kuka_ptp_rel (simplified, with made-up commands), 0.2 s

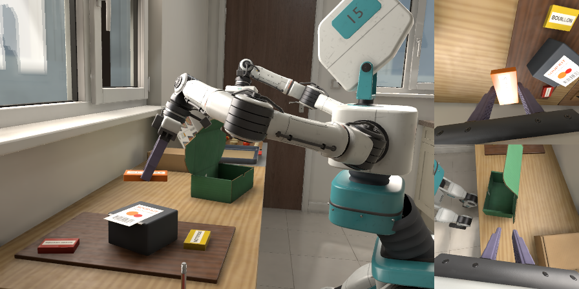R joints 109 29 -85 47 -64 105 -67, 575 -202 998, -3 41 -91, 100 5 -1, 30. L joints 111 53 -97 91 -101 92 -110, 574 371 916, 34 24 -91, -57 82 0, 57. Torso joints 203. Base. Camera -40 1168 1163, 45 -88 -16, -89 -46 3

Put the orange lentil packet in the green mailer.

R: PTP_REL {A1 -0.09, A2 0.09, A3 -0.01, A4 0.17, A5 0.00, A6 -0.11, A7 0.03}
L: PTP_REL {A1 1.16, A2 -0.66, A3 0.01, A4 8.29, A5 1.79, A6 0.26, A7 3.94}
L: GRIP(52.7)
SET_torso({t1 0.9})
